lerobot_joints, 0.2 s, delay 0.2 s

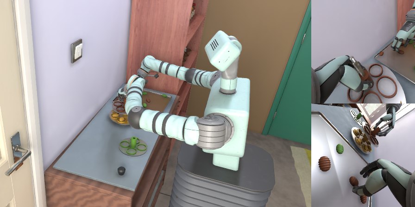R joints 45 59 -20 56 126 -93 -59, 567 -439 52, 16 -4 -99, 28 96 1, 36, tips 13 15 105, 18 63 106, 3 64 106. L joints 88 5 -65 65 66 -70 94, 544 -214 122, -9 -35 -93, -97 23 1, 18, tips 13 -20 104, 18 -50 105, 4 -52 105. Torso joints 222. Base. Camera 94 1142 948, 18 -85 -50, -95 -27 12
{"right_j1.pos": 45.4, "right_j2.pos": 59.5, "right_j3.pos": -19.6, "right_j4.pos": 56.3, "right_j5.pos": 126.0, "right_j6.pos": -93.4, "right_j7.pos": -59.2, "right_grip.pos": 45, "right_thumb_x.pos": 12.6, "right_thumb_y.pos": 15.0, "right_thumb_z.pos": 104.6, "right_index_x.pos": 17.6, "right_index_y.pos": 63.5, "right_index_z.pos": 105.5, "right_middle_x.pos": 3.5, "right_middle_y.pos": 63.5, "right_middle_z.pos": 105.7, "left_j1.pos": 87.7, "left_j2.pos": 5.4, "left_j3.pos": -65.5, "left_j4.pos": 65.0, "left_j5.pos": 65.9, "left_j6.pos": -70.1, "left_j7.pos": 94.5, "left_grip.pos": 23, "left_thumb_x.pos": 12.9, "left_thumb_y.pos": -20.0, "left_thumb_z.pos": 104.3, "left_index_x.pos": 17.7, "left_index_y.pos": -50.0, "left_index_z.pos": 105.2, "left_middle_x.pos": 3.5, "left_middle_y.pos": -52.0, "left_middle_z.pos": 104.6, "t1.pos": 222.0, "forward.pos": 0.0, "left.pos": 0.0, "turn_left.pos": 0.0}

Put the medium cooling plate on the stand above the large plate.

{"right_j1.pos": 45.5, "right_j2.pos": 59.4, "right_j3.pos": -19.6, "right_j4.pos": 56.2, "right_j5.pos": 125.9, "right_j6.pos": -93.4, "right_j7.pos": -59.3, "right_grip.pos": 45, "right_thumb_x.pos": 12.7, "right_thumb_y.pos": 14.7, "right_thumb_z.pos": 104.6, "right_index_x.pos": 17.6, "right_index_y.pos": 63.6, "right_index_z.pos": 105.5, "right_middle_x.pos": 3.5, "right_middle_y.pos": 63.6, "right_middle_z.pos": 105.7, "left_j1.pos": 87.3, "left_j2.pos": 5.1, "left_j3.pos": -65.7, "left_j4.pos": 64.4, "left_j5.pos": 65.3, "left_j6.pos": -69.4, "left_j7.pos": 94.1, "left_grip.pos": 4, "left_thumb_x.pos": 15.4, "left_thumb_y.pos": -36.2, "left_thumb_z.pos": 100.5, "left_index_x.pos": 17.0, "left_index_y.pos": -38.4, "left_index_z.pos": 101.4, "left_middle_x.pos": 3.3, "left_middle_y.pos": -48.2, "left_middle_z.pos": 103.1, "t1.pos": 222.1, "forward.pos": 0.0, "left.pos": -0.1, "turn_left.pos": 0.0}
